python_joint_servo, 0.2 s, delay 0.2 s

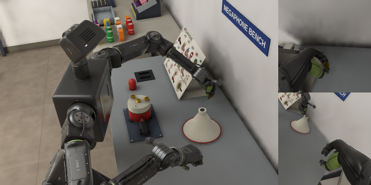R joints 60 75 -60 121 85 -45 -1, 448 -222 204, 15 15 -98, 70 68 21, 19, tips 15 30 124, 24 64 125, 6 64 125, -10 40 66, -21 39 59. L joints 90 47 -118 79 56 -69 109, 572 406 55, 0 0 -100, -49 -87 0, 16, tips 15 -29 124, 23 -61 125, 6 -60 125, -9 -40 58, -21 -40 53. Torso joints 453. Base. Camera 418 -1053 1163, -13 80 -59, 99 10 -8
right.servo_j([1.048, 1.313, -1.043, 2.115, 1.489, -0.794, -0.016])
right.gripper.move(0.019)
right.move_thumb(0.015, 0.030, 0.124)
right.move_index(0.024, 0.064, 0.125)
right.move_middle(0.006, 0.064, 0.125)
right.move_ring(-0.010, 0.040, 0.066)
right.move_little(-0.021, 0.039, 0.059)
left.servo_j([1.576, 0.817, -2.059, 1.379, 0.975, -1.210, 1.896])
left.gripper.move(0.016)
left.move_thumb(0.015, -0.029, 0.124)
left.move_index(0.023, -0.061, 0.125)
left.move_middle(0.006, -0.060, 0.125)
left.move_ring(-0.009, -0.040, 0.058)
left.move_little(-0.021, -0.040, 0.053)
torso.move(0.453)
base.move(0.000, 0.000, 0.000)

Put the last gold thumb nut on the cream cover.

right.servo_j([1.047, 1.314, -1.043, 2.118, 1.487, -0.793, -0.014])
right.gripper.move(0.020)
right.move_thumb(0.015, 0.029, 0.124)
left.servo_j([1.771, 1.011, -2.051, 1.764, 0.891, -1.221, 1.713])
left.gripper.move(0.001)
left.move_thumb(0.016, -0.046, 0.119)
left.move_index(0.022, -0.052, 0.122)
left.move_middle(0.006, -0.052, 0.122)
left.move_ring(-0.010, -0.041, 0.057)
left.move_little(-0.021, -0.041, 0.052)
